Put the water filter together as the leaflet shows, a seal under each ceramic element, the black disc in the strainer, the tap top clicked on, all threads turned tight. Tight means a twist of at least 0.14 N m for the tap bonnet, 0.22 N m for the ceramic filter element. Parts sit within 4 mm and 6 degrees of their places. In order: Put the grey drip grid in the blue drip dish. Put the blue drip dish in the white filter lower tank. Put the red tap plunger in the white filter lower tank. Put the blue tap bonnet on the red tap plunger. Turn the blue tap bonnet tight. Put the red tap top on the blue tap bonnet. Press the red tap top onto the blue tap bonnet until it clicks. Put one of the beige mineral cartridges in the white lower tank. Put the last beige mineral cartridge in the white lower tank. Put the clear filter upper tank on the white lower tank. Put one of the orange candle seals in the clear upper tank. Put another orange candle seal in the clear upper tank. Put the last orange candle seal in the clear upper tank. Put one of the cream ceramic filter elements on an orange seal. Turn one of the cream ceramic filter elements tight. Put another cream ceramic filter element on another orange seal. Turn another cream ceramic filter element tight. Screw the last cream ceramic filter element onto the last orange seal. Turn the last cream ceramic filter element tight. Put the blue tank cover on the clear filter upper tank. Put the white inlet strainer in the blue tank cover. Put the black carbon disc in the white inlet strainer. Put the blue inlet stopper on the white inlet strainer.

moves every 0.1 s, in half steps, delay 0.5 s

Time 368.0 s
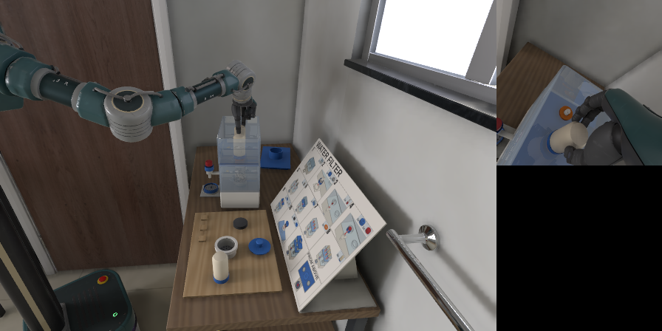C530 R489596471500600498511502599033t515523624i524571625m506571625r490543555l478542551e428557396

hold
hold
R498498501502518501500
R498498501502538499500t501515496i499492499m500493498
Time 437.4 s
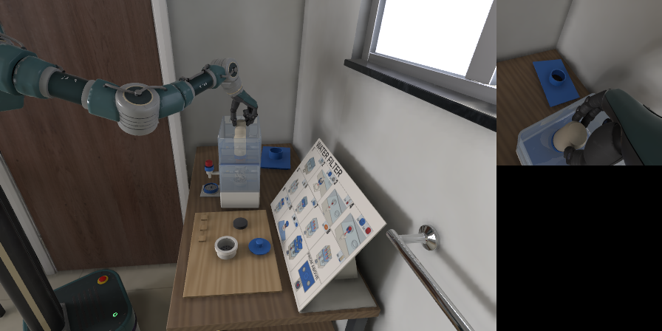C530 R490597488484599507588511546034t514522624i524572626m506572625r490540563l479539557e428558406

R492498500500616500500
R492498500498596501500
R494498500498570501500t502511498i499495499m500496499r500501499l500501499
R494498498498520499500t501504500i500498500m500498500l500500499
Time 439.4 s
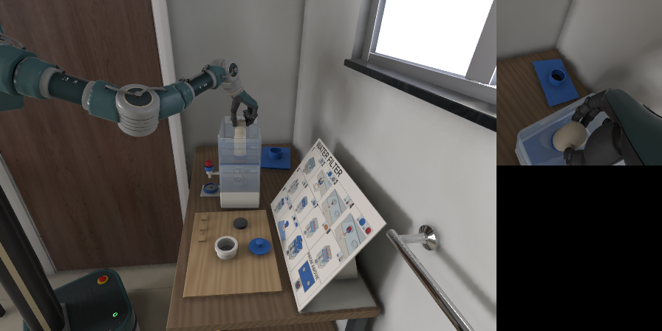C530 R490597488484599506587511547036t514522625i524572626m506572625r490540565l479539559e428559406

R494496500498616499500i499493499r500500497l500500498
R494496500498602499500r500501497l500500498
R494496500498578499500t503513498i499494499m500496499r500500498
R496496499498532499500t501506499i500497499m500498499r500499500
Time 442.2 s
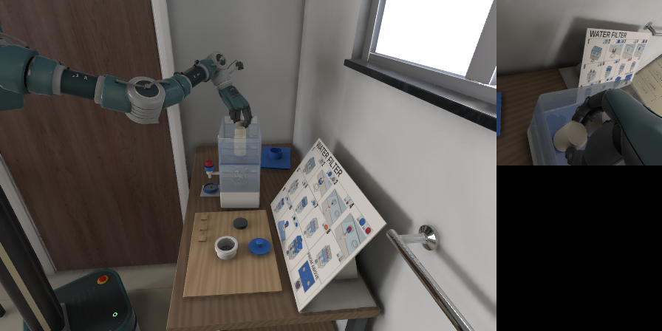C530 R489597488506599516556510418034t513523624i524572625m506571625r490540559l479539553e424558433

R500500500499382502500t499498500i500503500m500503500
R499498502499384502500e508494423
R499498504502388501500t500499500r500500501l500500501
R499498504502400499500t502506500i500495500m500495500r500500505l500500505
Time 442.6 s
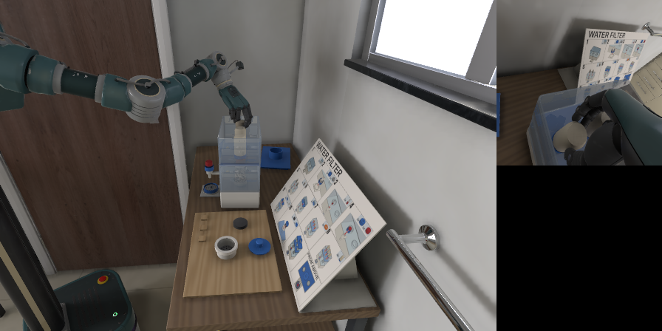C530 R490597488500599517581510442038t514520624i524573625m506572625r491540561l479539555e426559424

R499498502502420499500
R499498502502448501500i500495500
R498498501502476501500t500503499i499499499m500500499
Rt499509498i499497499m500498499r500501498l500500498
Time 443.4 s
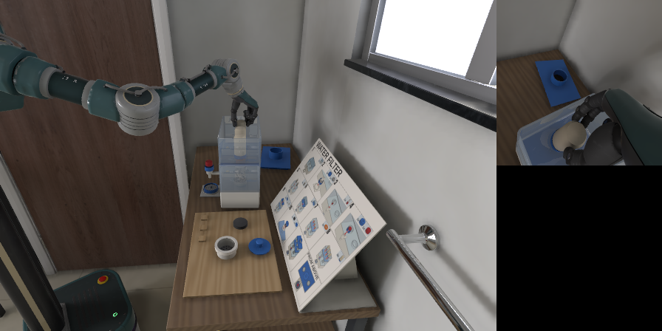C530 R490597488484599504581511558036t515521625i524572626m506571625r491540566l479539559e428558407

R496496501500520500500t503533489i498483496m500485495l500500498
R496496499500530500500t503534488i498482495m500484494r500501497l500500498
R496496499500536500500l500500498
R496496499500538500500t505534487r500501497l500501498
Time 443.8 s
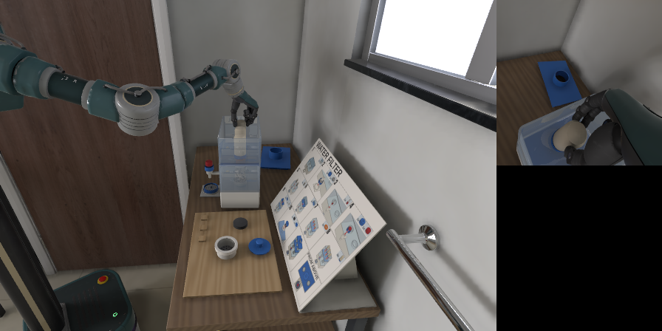C530 R490597488484599504581511557034t515523624i524572625m506571625r490540563l479539556e428558406

R496496499500538500500m499483494l500501498
R496496499498538499500
R496496499498538499500r500501498l500501499e502494515
R496496499500538500500
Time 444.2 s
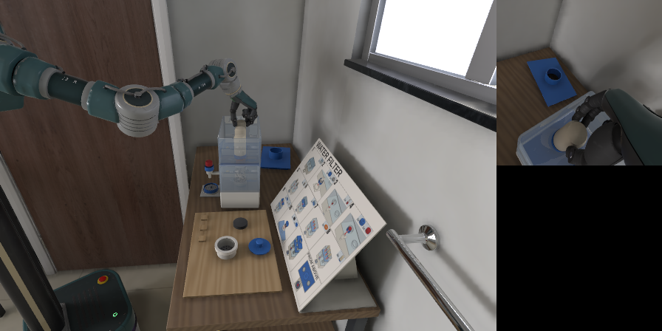C530 R490597488485599508592511537032t513524624i524571625m506571625r490541559l479540553e428559406

R496496499500538500500
R496496499500538500500
R496496499500538500500
R496496499498538499500t507533488r500501500
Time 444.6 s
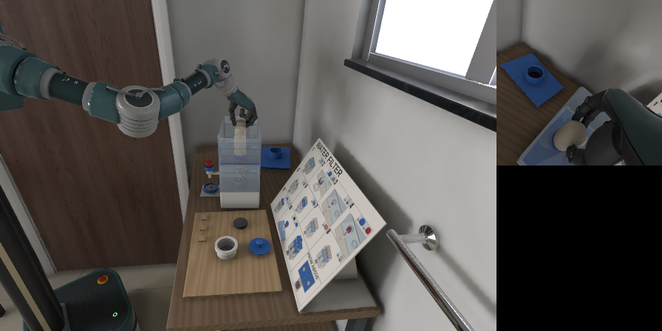C530 R490597488488599511599510514032t513524624i524571625m505571625r490541557l478541552e428559408

R496496499498538499500
R496496499500538500500
R496496499500534500500t510533487
R496496499500526500500
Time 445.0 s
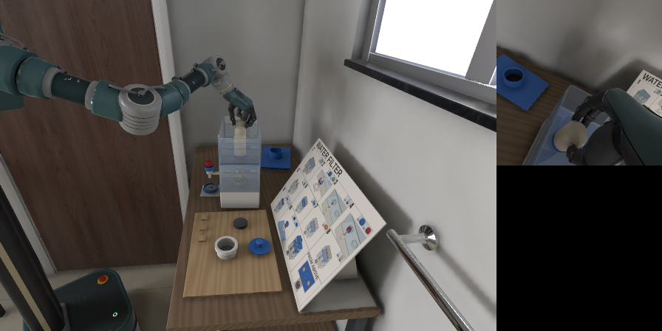C530 R489597488492599515599510486032t512524624i524571625m505571625r490542556l478542551e427560412

R496496499500518500500
R496496499498514499500
R496496501498514499500t513534487
R496496499500514500500
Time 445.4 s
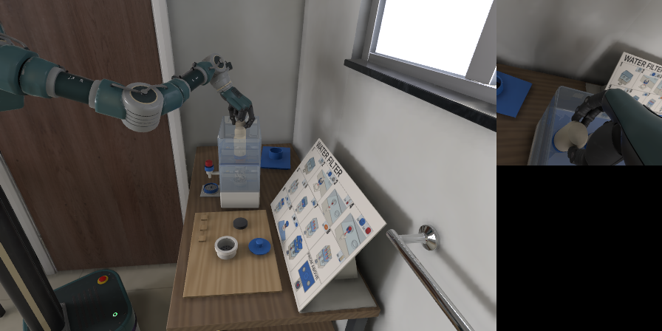C530 R489597488496599516592510461031t510525624i524571625m506571625r490543556l478542551e427560418

R496496499500514500500
R496496499500514500500t515534487i497483495
R496498499500496500500
hold
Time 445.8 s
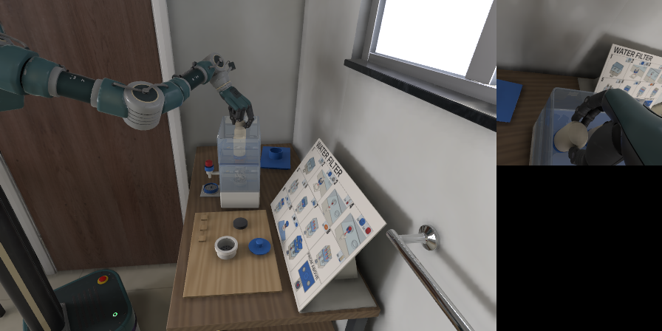C530 R489597488499599516586509450031t509525623i525571625m506571625r490543556l478542551e426560421

hold
hold
hold
R498498501500500500500t508520495i498490498m500490497
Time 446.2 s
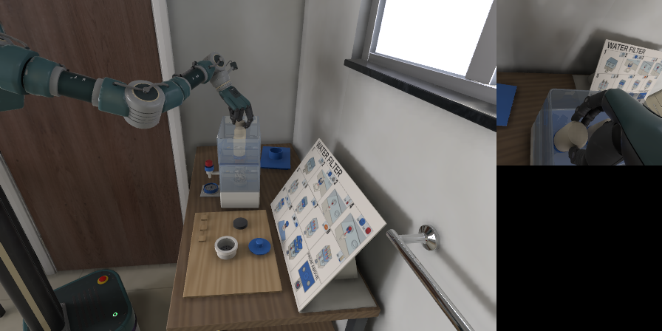C530 R489597488499599517586510450032t511524624i525571625m506571625r490543556l478542551e426560421

Rt501502500i500499500m500499500
R498498501500500500500t500499500i500501500m500501500
Rt500499500i500502500m500502500
R496498501t501499500i500502500m500502500
R496496501t501498500i500503500m500502500
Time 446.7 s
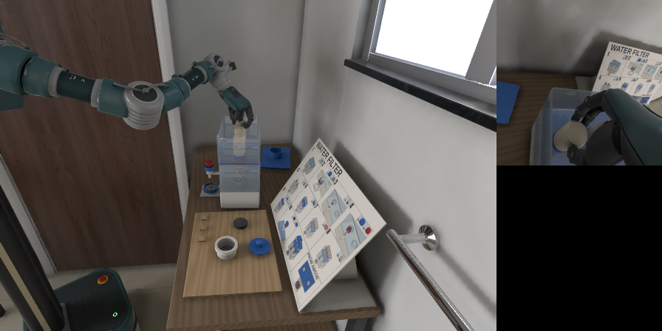C530 R489597488499599517586510451032t511524624i525571625m506571625r490543556l478542551e426560421

R498482501500502500500t503493500i500506500m500506500r500498502l500499502
R498462499t503494500i499504500m500505500r500499504l500499503
R496440499500502500500t503496500i499502500m500502500r500497505l501497504
R495432488t502500500r500499507l501499505
R490450447498506499500
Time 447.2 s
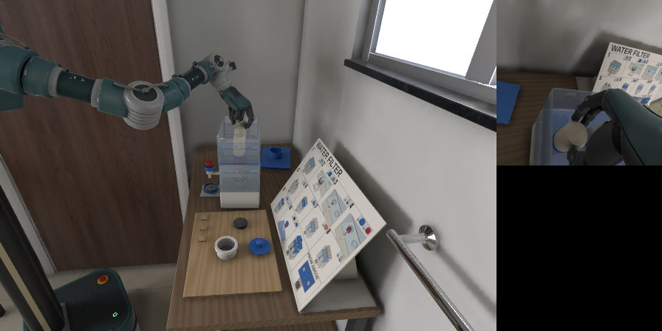C530 R489597488498599517586510450037t510521624i525573625m506573625r490543556l478542551e426560421

R487478402496510501500l500501503
R484494375496512501500r500500502l500500502e504508395
R482496368496512501500
R480498367495512503500
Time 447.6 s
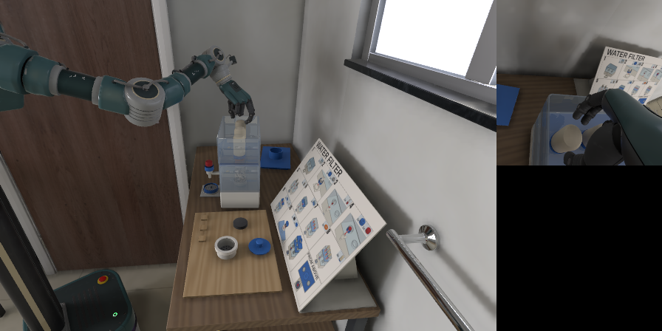C530 R489588488499599517586510449047t514516624i524578625m506578625r490540561l478539555e428556421

R481498372495512503500
R483498372496512501500
R482496370496512501500
R482496368495512503500e467472392
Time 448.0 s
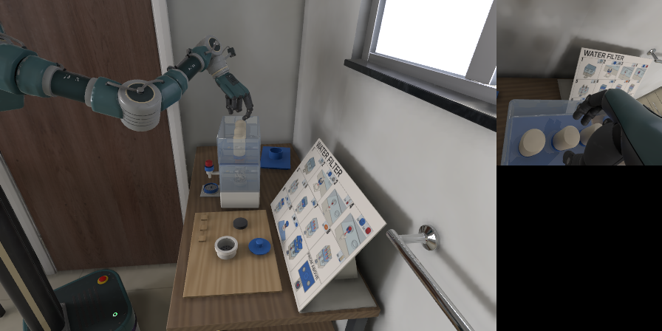C530 R487583464500599514581508442046t514516624i524578625m506577625r490540566l478539559e428557401

R482496368493512502500e462460395
R482496370493512502500
R481496372496512501500
R483496372496512501500
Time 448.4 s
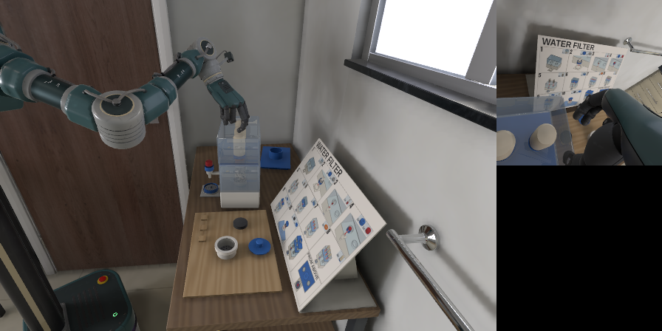C530 R484583436501599512576507435046t514516624i524578625m506577625r490540566l478539559e424556378

R484496370496512501500
R483494372496512501500
R481494372496512501500
R481494372496512501500e439394459
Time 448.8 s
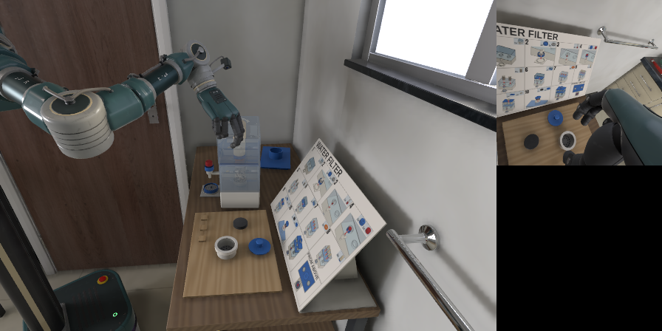C530 R481582411500600508571505429046t514516624i524578625m506577625r490540566l478539559e414546356

R484494370496514501500
R483496372496514501500
R482496376494512500500
R484496391496510501500
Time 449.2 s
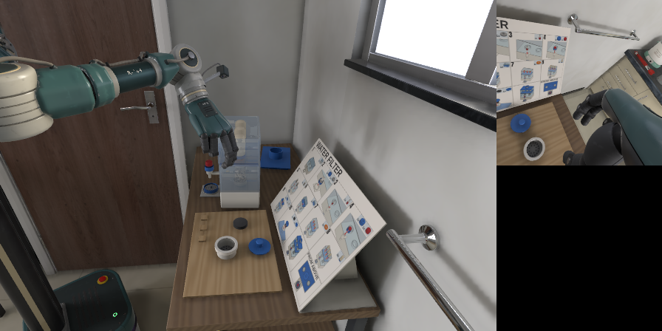C530 R479582383501600505564503423046t514516624i524578625m506577625r490540566l478539559e401525340

R486496413496508501500
R491498439
R494498463498504499500
R497496482
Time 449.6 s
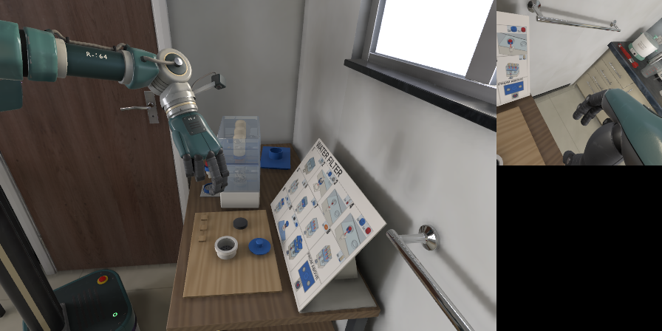C530 R475581353501600501556501417046t514516624i524578625m506577625r490540566l478539559e390508335

hold
hold
hold
R497496503
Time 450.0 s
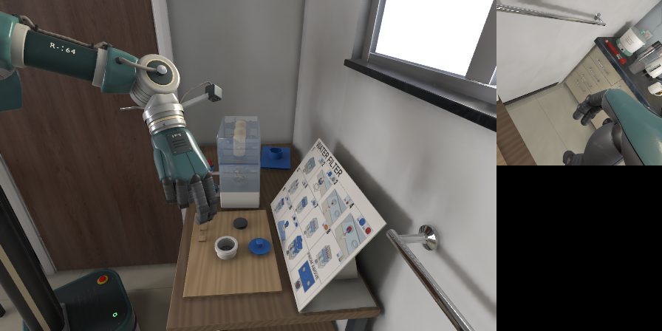C530 R473581339500600500553500415046t514516624i524578625m506577625r490540566l478539559e385503334

R498482501e504488501
R498466501e504472501
R498458501e504464499
R495464503e506466500
R498478501e508478502
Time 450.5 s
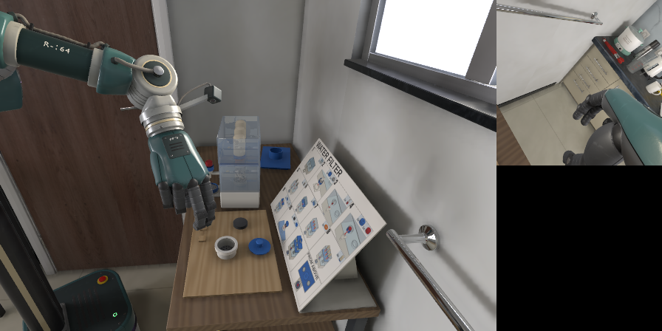C530 R473580337500600499552499414046t514516624i524578625m506577625r490540566l478539559e385503334

Re504496501
hold
hold
hold
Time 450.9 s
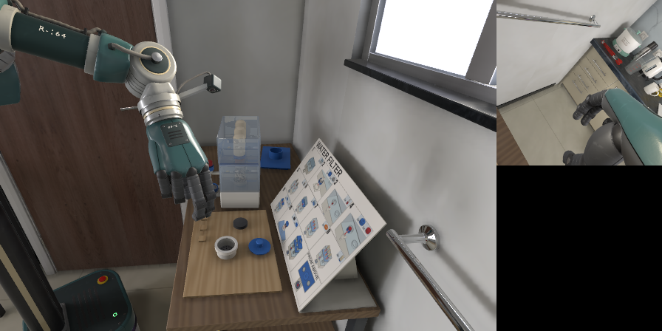C530 R473573337500600499552499414046t514516624i524578625m506577625r490540566l478539559e385495334

hold
B501500503
B503499510
B506497520
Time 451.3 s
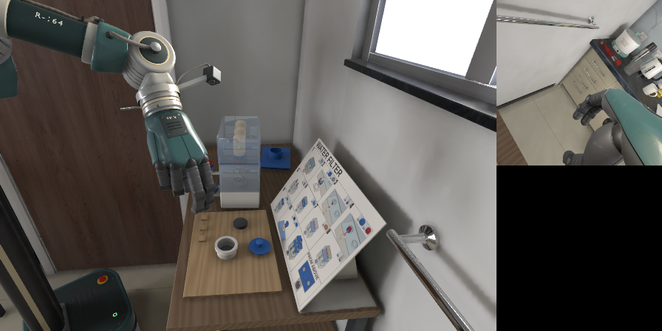C530 R474572337500600499552499414046t514516624i524578625m506577625r490540566l478539559e385494334

B510495531
B513494541
B515493550
B518492557
B520492564
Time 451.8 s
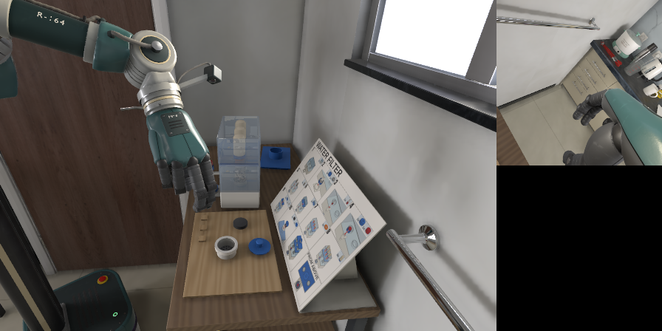C530 R475572340501600499553499415046t514516624i524578625m506577625r490540566l478539559e389494337

B522491570
B523490576
B525490579
B526490581
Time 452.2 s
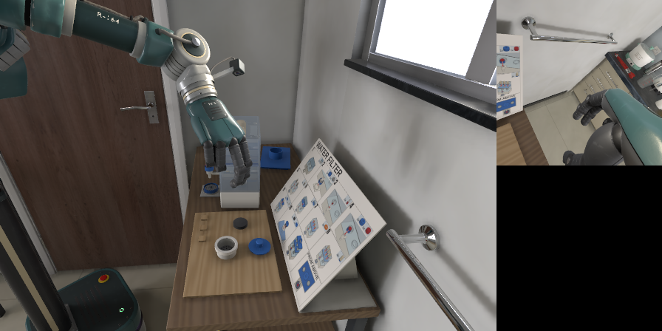C530 R494572368500600500565499424046t514516624i524578625m506577625r490540566l478539559e408494350

B526490582
B526490582
B525490580
B524490577
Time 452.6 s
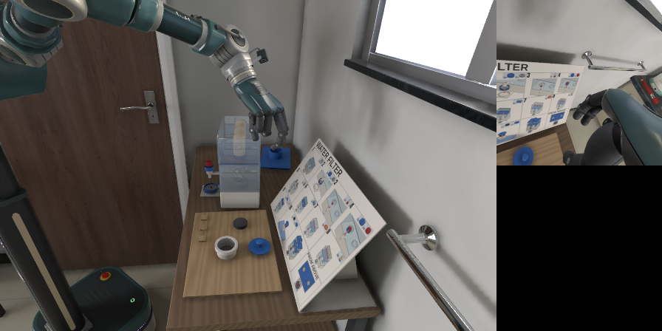C530 R514572412501600500580499440046t514516624i524578625m506577625r490540566l478539559e433494376

B522490573
B521491568
B519492561
B517493554
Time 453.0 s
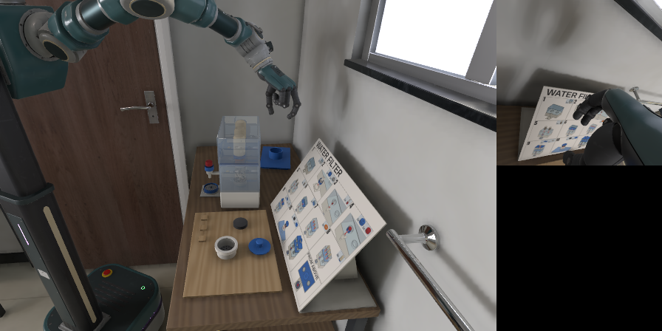C530 R523572459501600500591499458046t514516624i524578625m506577625r490540566l478539559e454494411

B514494545
B511495536
R497498495500500500500 B508496526
B505498516
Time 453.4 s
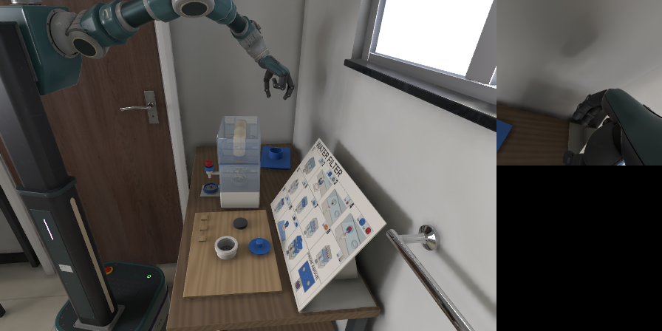C530 R521572510501600500598499481046t514516624i524578625m506577625r490540566l478539559e464494443

hold
hold
hold
hold
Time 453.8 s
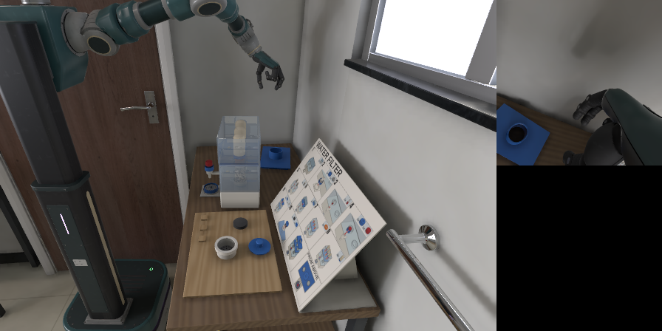C530 R517572533501600500600499491046t514516624i524578625m506577625r490540566l478539559e467494461

hold
hold
hold
hold
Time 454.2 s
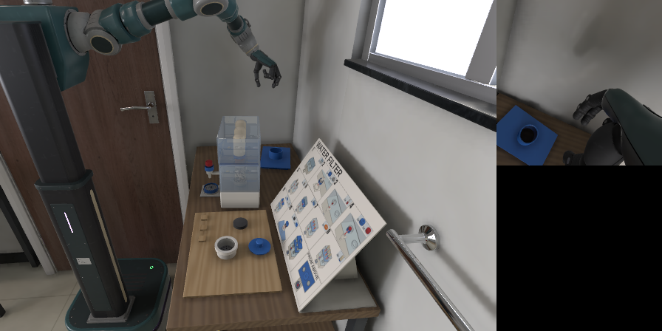C530 R515572536501600500600499493046t514516624i524578625m506577625r490540566l478539559e467494463

hold
Re504514499
Re507530490
R498498499e510542488
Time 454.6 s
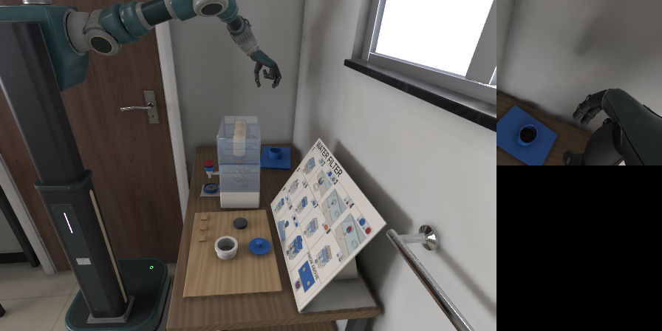C530 R516572537501600500600499493046t514516624i524578625m506577625r490540566l478539559e467494463

Re509542490
Re509542492
Re507538492
Re506538493
R498498499e505534497
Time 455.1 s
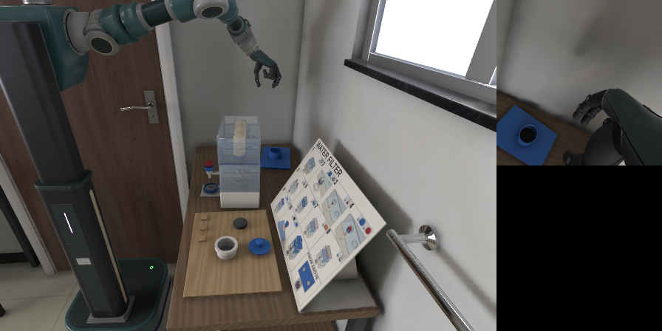C530 R516572537501600500600499493046t514516624i524578625m506577625r490540566l478539559e468499461

Re504534495
Re504538495
Re503536497
R496496499e502532499
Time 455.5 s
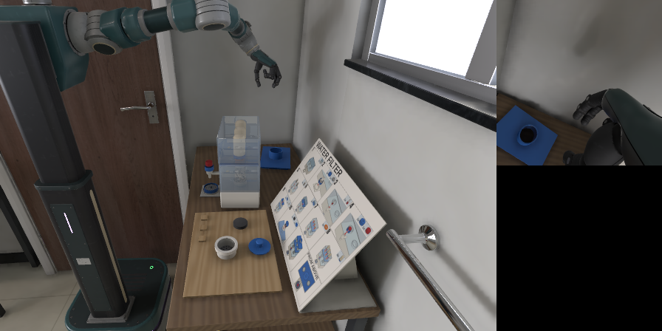C530 R516572537500600500600500493046t514516624i524578625m506577625r490540566l478539559e469507459

Re502528501
R498498499501500498500e502528501
hold
R498498499
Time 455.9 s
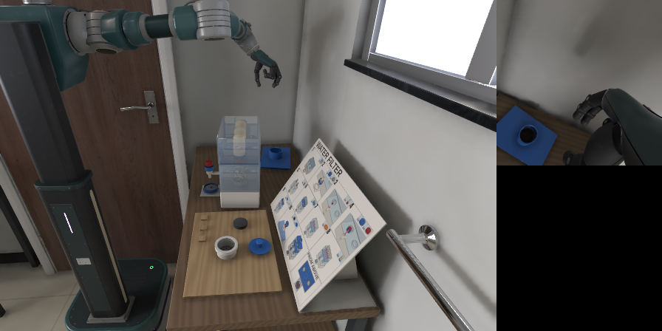C530 R516572537500600500600500493046t514516624i524578625m506577625r490540566l478539559e470514457

hold
hold
hold
R499496498
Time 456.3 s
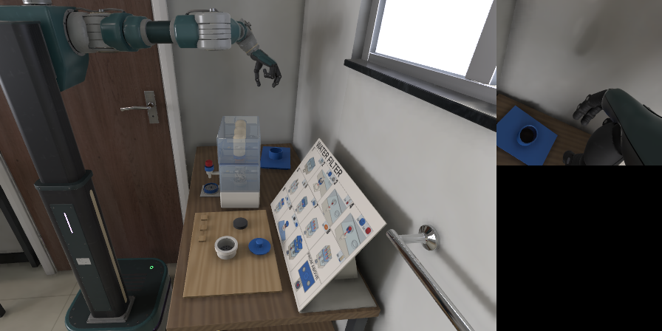C530 R516572537501600500600499493046t514516624i524578625m506577625r490540566l478539559e470519457

hold
hold
hold
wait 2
R499498498
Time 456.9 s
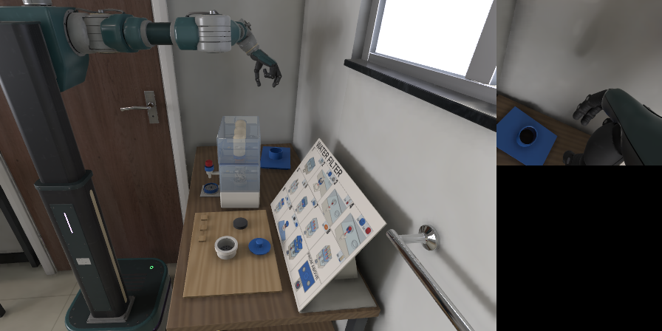C530 R516572537501600500600499493046t514516624i524578625m506577625r490540566l478539559e470519457

hold
R499496498
hold
Re496602507
Re479708536
Re467718555
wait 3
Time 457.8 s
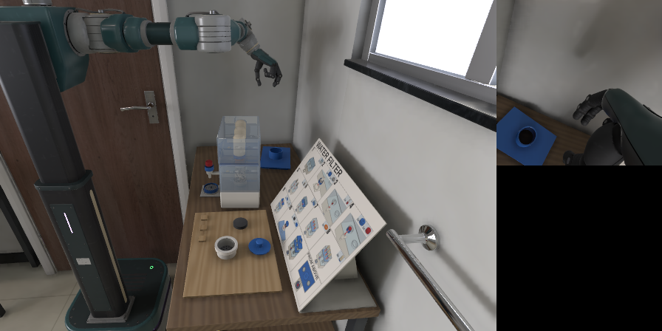C530 R516572536501600500600499492046t514516624i524578625m506577625r490540566l478539559e470523456

hold
R492498514
R502492494501500498500
R507486490501500498500
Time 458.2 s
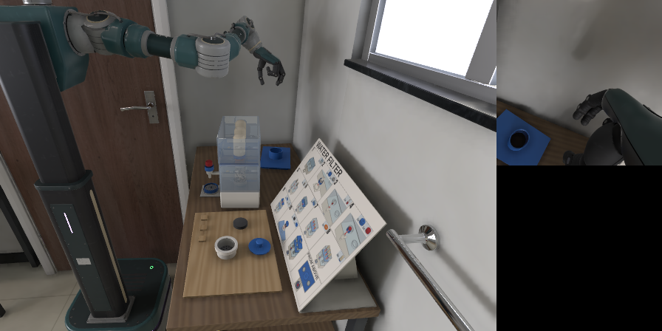C530 R518571532502600499600498491046t514516624i524578625m506577625r490540566l478539559e467543458

R510480488499502498500
R514474489e507478498
R518468489499500498500e509472498
R520462487499500498500e509472498
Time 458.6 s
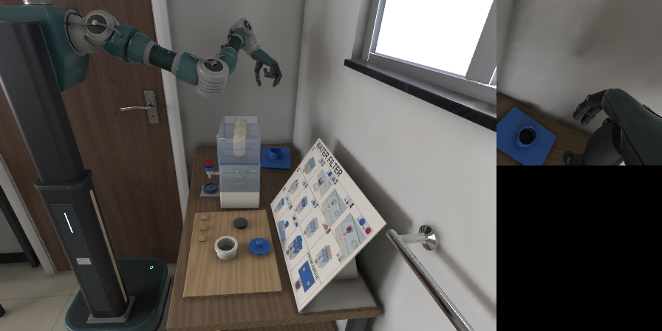C530 R516572537500600499600500493046t514516624i524578625m506577625r490540566l478539559e466550463

R523456486497500495500e510470503
R522450488497500495500e510466503
R522444490497500495500e511460505
R521438492e512456510
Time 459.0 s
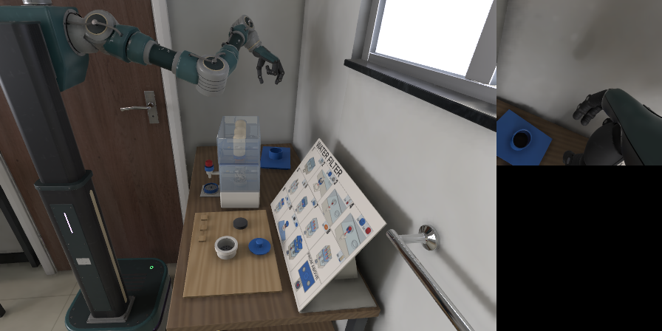C530 R519568535502600498600498492046t514516624i524578625m506577625r490540566l478539559e467547463

R520434497497498497500e510460515
R515430504497494497500e510456517
R512430510499492496500e509456519
R508430517499492498500e508452523
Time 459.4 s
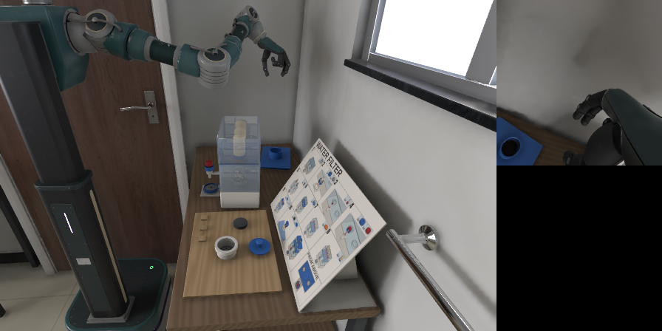C530 R525557532505600496600495492046t514516624i524578625m506577625r490540566l478539559e469540463

R501430525500490500500e506456529
R494434536500486500500e506460535
R490440543499484502500e504464543
R483448551501482504500e500466550
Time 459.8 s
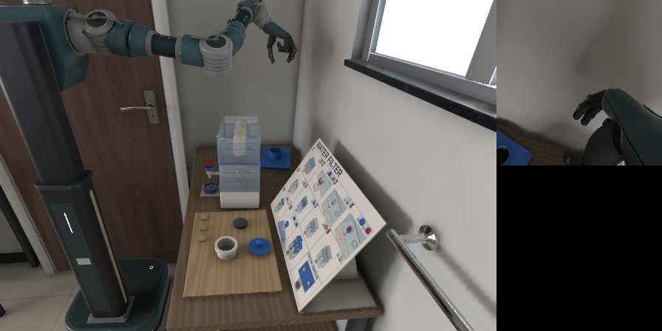C530 R529544532507600495600493495046t514516624i524578625m506577625r490540566l478539559e471531466

R474456559502480509500
R468468566501478511500
R463482570500476513500e496478555
R458498573501472517500
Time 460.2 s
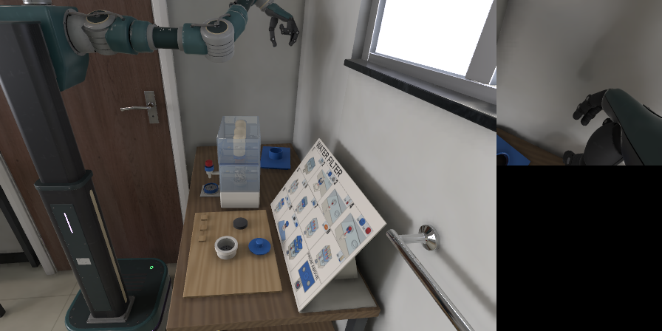C530 R529529540507600495600494505046t514516624i524578625m506577625r490540566l478539559e472522474

R453514576500470521500e492494556
R451528575502470523500
R445550574500472527500e490518557
R443562569501472532500
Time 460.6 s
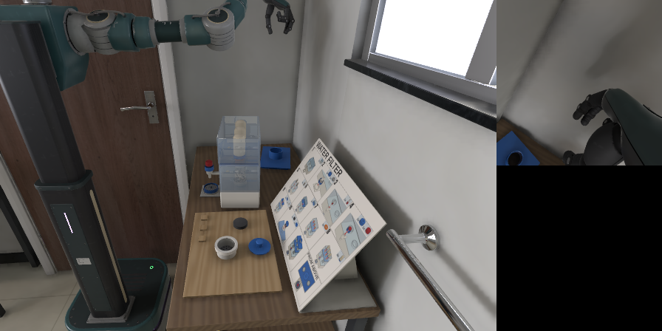C530 R524522552500600496598500519046t514516624i524578625m506577625r490540566l478539559e471516485

R440580564500470535500
R440586555504472537500
R439592553506472535500
R438594563506470531500
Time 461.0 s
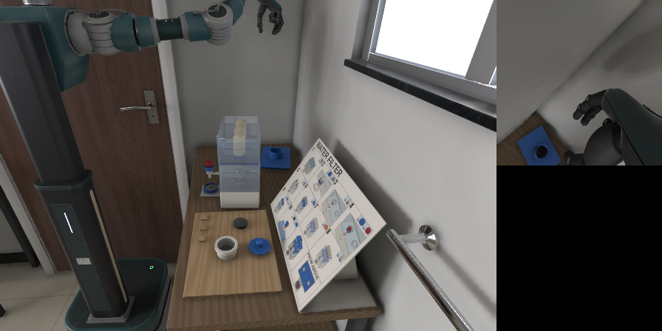C530 R514526569485599495591515539046t514516624i524578625m506577625r490540566l478539559e469516496

R440584576506470523500i505507500
R443568588509468511500i507512500e476562555
R455546597511468497500i508516501e426638626
R480530598513472485500i510521501e413638635
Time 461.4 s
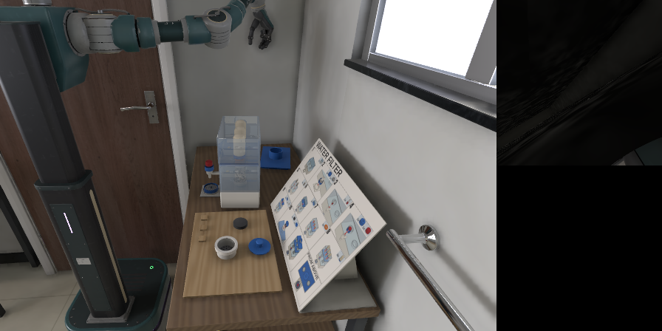C530 R504542577462592492576536554044t515516624i520573625m506577625r490540566l478539559e468521500

R510508517498498499500t500502501i510526502m500498500 B500501501
R502506515500500500500t500502500i510531501 B500500499
Ri510532500
R495496509i509527498
